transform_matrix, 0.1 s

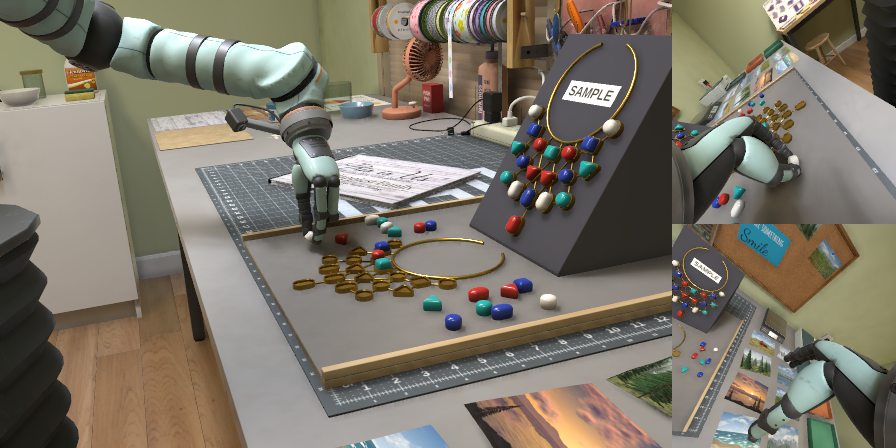R 464 56 325, 0 0 -100, 100 0 0, 81, tips 13 -10 103, 18 89 104, 3 90 105. L 364 374 32, -12 -9 -99, -59 81 0, 4, tips 13 -27 105, 13 -50 106, 5 -36 58. Camera 485 -395 286, -11 95 -30, 99 10 -7
right matrix: 0.000 1.000 -0.003 0.464 1.000 0.000 -0.002 0.056 -0.002 -0.003 -1.000 0.325; gripper: 0.081; thumb: 0.013 -0.010 0.103; index: 0.018 0.089 0.104; middle: 0.003 0.090 0.105
left matrix: -0.799 -0.589 -0.122 0.364 -0.582 0.808 -0.091 0.374 0.152 -0.002 -0.988 0.032; gripper: 0.004; thumb: 0.013 -0.027 0.105; index: 0.013 -0.050 0.106; middle: 0.005 -0.036 0.058

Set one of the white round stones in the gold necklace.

left matrix: -0.808 -0.589 -0.005 0.363 -0.589 0.808 -0.002 0.373 0.005 0.001 -1.000 0.032; gripper: 0.000; thumb: 0.013 -0.032 0.104; index: 0.014 -0.046 0.104
